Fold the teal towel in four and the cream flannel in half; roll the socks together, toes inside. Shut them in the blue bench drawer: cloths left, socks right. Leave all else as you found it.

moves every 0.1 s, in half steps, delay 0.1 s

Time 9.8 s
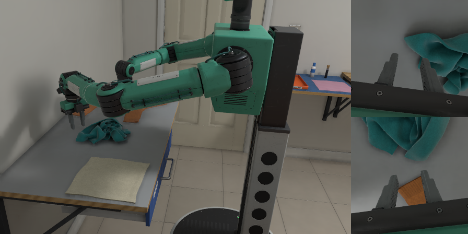C524 R442660618495600502407495536038e499601693 L398660572504600503573495568038e455597498

L502498496
hold
hold
hold
R500526493e494506492 L495526503
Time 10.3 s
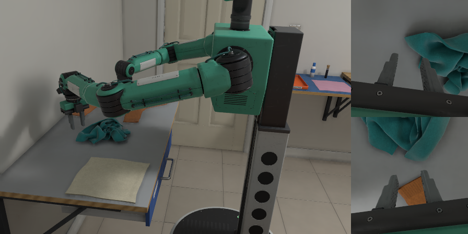C524 R442660618495600502407495536038e499601692 L398660572504600503573495568038e455597498

R497554488 L488554508
R497568488 L488568508e507524543
R496562491 L488562508
R499554491 L493554504
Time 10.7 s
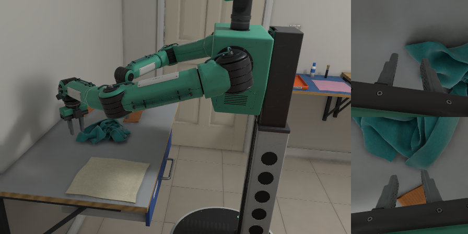C524 R442669617495600502407495536038e498604690 L396669573505600503573494568038e456600503

R501546494 L499544503
R501526497 L502526499
R502508499
hold
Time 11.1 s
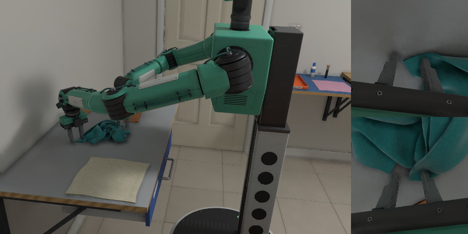C524 R441679616495600502407495536038e498609688 L395679574504600504573494568038e458604508

hold
R502500499
R502502499 L502502496
R502504499
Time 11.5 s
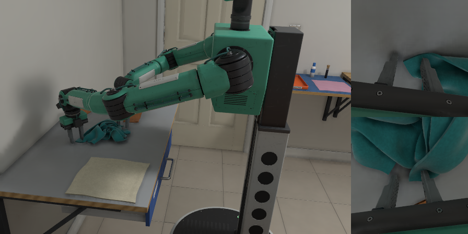C524 R441679616495600502407495536038e498609688 L395679574504600504573494568038e458605508

R501504497
R501504497 L502504496
R502504499
hold
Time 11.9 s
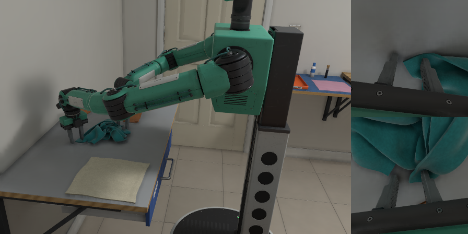C524 R441680616495600502407495536038e498610688 L395679574504600504573494568038e458605508

hold
R502502499
R502504499
R500504500500500500491 L503504498498498501491
R497502499 L504504499
R494502502499500498491 L508504502498500501490
